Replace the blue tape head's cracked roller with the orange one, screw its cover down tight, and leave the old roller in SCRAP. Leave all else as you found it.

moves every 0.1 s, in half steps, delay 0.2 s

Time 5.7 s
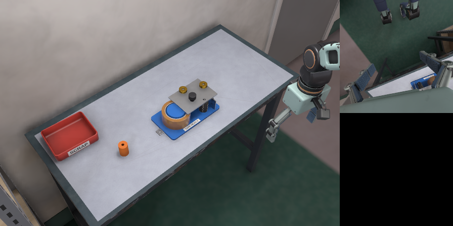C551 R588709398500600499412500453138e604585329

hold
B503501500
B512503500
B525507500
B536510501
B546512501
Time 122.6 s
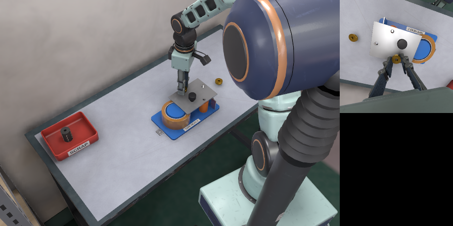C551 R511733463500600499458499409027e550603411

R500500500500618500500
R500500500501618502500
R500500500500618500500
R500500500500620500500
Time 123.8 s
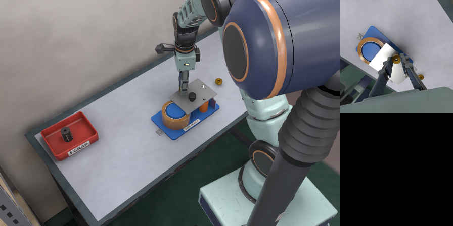C551 R511733463500600500498500600027e529603401

R500500500500558500500
R500500500500534500510
hold
R500500500500502500500
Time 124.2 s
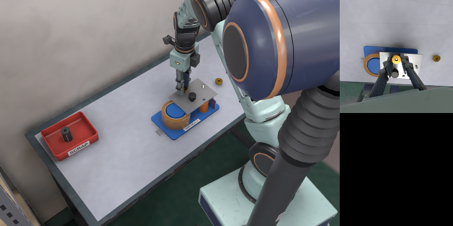C551 R511733464500600500551500586027e524604398

hold
R500500500500474500500
R500500500500426500500
R500500500500392500500
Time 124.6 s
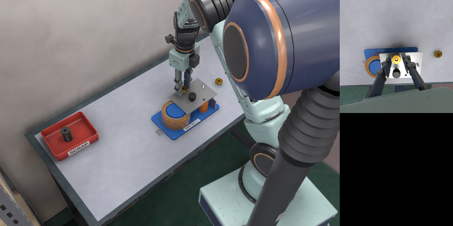C551 R511733464500600500560500580037e524604398

R500500500500384500500
R500500500500384500500
R500500500502382499500
R500500500502380499500
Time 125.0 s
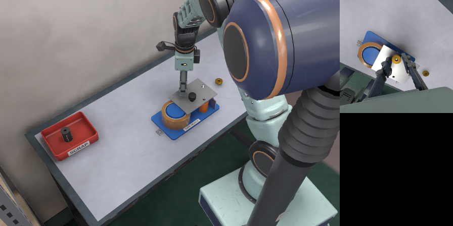C551 R511733463500600500493500600037e529603401

R500500500500382500500
R500500500500382500500
R500500500499382498500e539500519
R500500500499384498500
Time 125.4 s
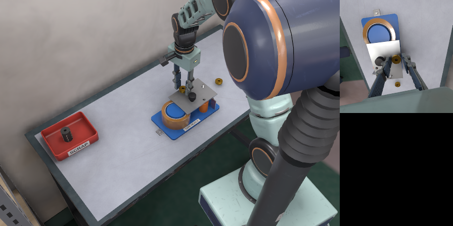C551 R511733463500600500418500557037e536602404

R501500502500382500500
R500500500500382500500
R500500500499380498500
R500502500499382498500
